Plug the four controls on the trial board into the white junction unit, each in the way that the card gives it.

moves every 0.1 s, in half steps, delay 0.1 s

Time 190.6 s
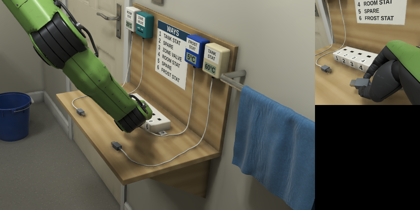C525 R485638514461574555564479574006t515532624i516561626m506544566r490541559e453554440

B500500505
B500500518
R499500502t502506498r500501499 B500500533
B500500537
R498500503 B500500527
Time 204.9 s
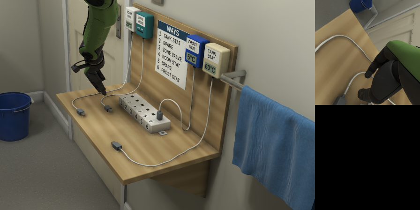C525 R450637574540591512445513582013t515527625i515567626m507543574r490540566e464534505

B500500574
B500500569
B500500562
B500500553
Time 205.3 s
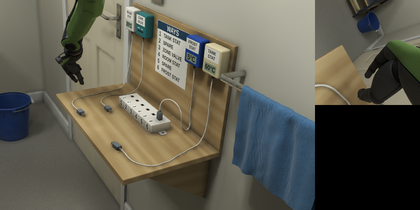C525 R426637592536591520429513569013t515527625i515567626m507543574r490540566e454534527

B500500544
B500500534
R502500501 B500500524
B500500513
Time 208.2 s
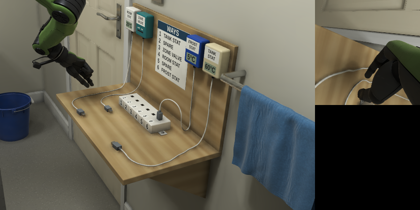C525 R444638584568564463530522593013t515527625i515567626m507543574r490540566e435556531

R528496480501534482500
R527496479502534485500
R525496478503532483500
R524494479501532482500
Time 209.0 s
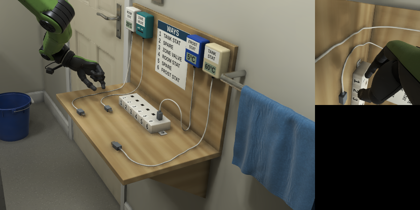C525 R454637574555549432575506566013t515527625i515567626m507543574r490540566e426564536

R515494483501522487500
R510496487501516491500
R505498491500508496500
R502498497
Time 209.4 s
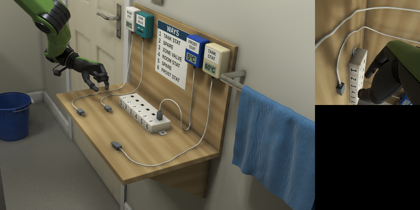C525 R456636570549545425584499554013t515527625i515567626m507543574r490540566e423565537

hold
R500498500500500500500
R501502498
R509516485
R519530467502500501500
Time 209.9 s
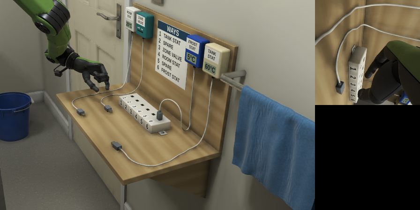C525 R457636570548545425584499554013t515527625i515567626m507543574r490540566e423565537

R522536462503498502500
R521534468505498503500
R514530476504500505500
R510526483504500505500
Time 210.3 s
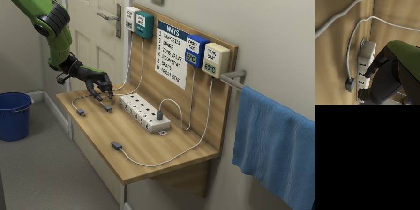C525 R461643562548548426584499554013t515527625i515567626m507543574r490540566e423567533

R505520491
R503516495503500502500
R502514497505500503500
R501512498
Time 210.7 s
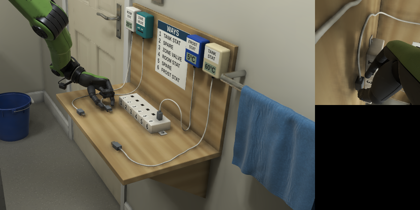C525 R463648560546551428584500554013t515527625i515567626m507543574r490540566e423567532

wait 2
R500500500500500500500
hold
Rt500505500i500495500
Rt500506500
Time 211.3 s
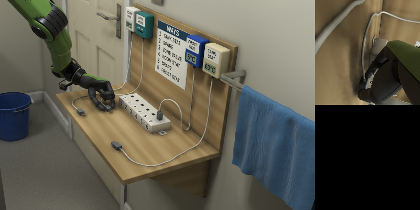C525 R463649560546552428584500554013t515527625i515567626m507543574r490540566e422568532

Rt500506500i500494500
Rt500505500i500494500
Rt500501499i500498499
Rt501507498i501493498
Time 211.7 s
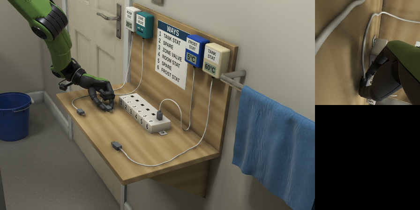C525 R463649560546552428584500554006t515532625i515562626m507543574r490540566e422568532

Rt501512496i502489496m500500497r500500497
Rt501516495i502486495
Rm500500497r500500497
R498492499498500499500i502486495m500500497r500500497
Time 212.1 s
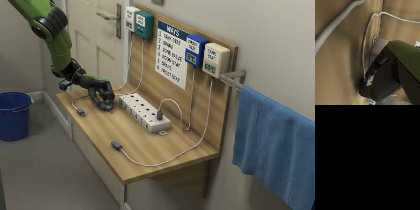C525 R463649560546552428584500554004t515533624i515561625m507543571r490540563e422568532

R497484501498500496500m500500497
R500474500494500494500t502515495m500500497r500500497
R500468500492500493500m500500497r500501497
R492468509500500493500
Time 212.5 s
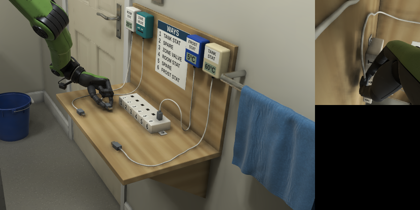C525 R463645560548548427584499554004t515533624i515561625m507544568r490540560e424566532

R481470524509502493500t502514496m500500497r500501497
R469478537517508494500
R460486548525510496500m500500497r500501498
R453484556532512498500
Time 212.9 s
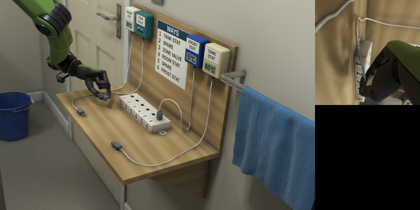C525 R458640566547553429586491551004t515533624i515561625m507544565r490542557e424566535

R450478557534512497500
R451476555534512497500m499501499r500501500
R452478553533512499500
R453478551533512499500
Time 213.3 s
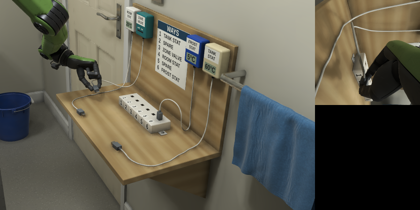C525 R447636579543568441589477539004t515533624i515561625m507544563r490543556e421565540

R455478548533512499500
R461480542531512499500
R468482535526510499500
R475486527521508501500
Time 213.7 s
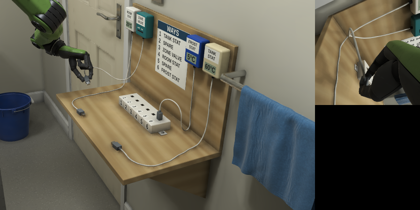C525 R438632590539581455592469524004t515533624i515561625m506545563r490543556e418565544

R481490521516506500500
R489494510510502499500
hold
R501500498500500500500
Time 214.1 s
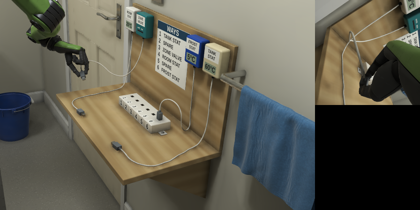C525 R434630594537585463593467518004t515533624i515561625m506545563r490543556e418565545

hold
hold
hold
B500500494
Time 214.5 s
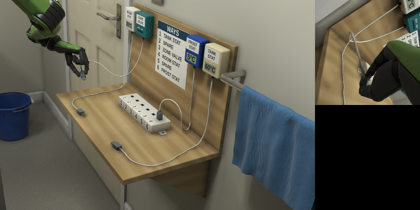C525 R435630593537585462593467518004t515533624i515561625m506545563r490543556e418565545

B500500483
B500500468
R503500499 B500500456
B500500445
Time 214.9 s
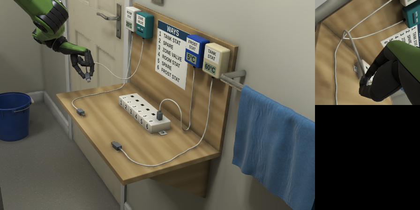C525 R445630586534585459594467510004t515533624i515561625m506545563r490543556e424565539

R501500498 B500500436
R501500498 B500500430
B500500427
B500500425
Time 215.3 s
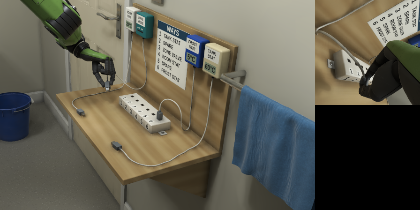C525 R467631565525585453594467491004t515533624i515561625m506545563r490543556e437565523

B500500425
B500500429
B500500437
B500500445
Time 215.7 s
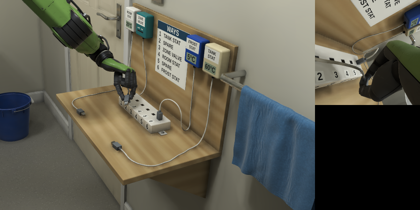C525 R485631538515585449590467471004t515533624i515561625m506545563r490543556e447565504

B500500455
R497498501 B500500468
B500500481
R499498502
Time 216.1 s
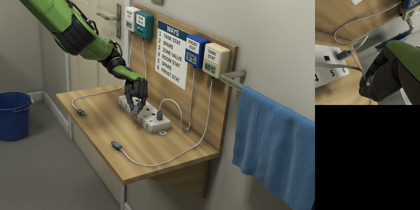C525 R491631524509585448586467462004t515533624i515561625m506545563r490543556e450565494

R499498502
hold
hold
hold
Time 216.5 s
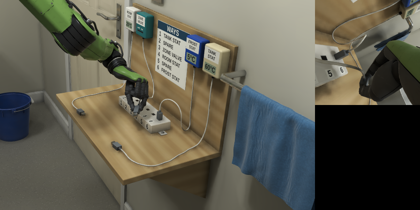C525 R491630524509585448586467462004t515533624i515561625m506545563r490543556e450565494

R497494512508502495500
R493490524515506490500
R494488526517508487500
R497490524518508485500
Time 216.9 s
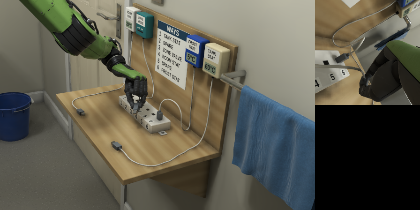C525 R491629528513588455583466456004t515533624i515561625m506545563r490543556e450565494

R499492521517506487500
R501494514512504491500
R500496507508502495500
hold
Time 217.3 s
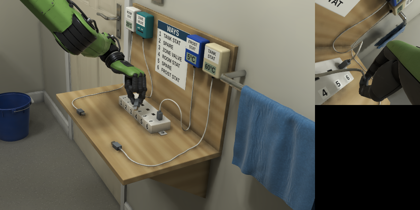C525 R491628532517591463579465450004t515533624i515561625m506545563r490543556e450565495

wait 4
R500502500
hold
hold
hold
